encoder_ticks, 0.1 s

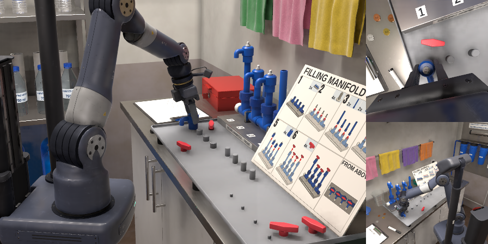R joints -64 30 87 -12 53 45, 306 422 80, 24 11 -97, 42 -91 1, 37. Torso joints 485. Base. Camera 473 -1126 580, -12 94 -31, 99 13 -1
1318,2384,3034,1909,2648,2565,37,485,0,0,2048

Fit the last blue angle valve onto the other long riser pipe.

1320,2381,3036,1912,2643,2562,28,485,0,0,2048
